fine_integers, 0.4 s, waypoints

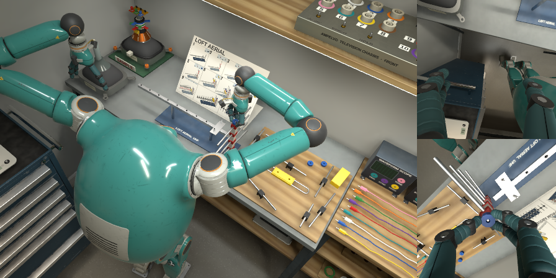R 409 -165 217, 0 1 -100, 71 71 0, 15, tips 0 -16 145, 12 16 146, -12 17 146. L 214 377 334, 0 0 -100, 0 -100 0, 126, tips 0 75 145, 12 -74 147, -12 -74 147. Base. Camera -432 -409 1186, 57 24 -78, 46 -89 6
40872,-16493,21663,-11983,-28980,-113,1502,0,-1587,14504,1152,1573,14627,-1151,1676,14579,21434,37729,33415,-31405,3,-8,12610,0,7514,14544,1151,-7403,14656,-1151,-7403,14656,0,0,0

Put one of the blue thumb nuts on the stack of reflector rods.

40889,-16355,21537,-23289,-20991,-105,31,0,-529,14105,1152,781,14352,-1151,707,14231,21489,37713,33343,-31404,6,17,12610,0,7514,14544,1152,-7403,14656,-1151,-7403,14656,-6,1,0
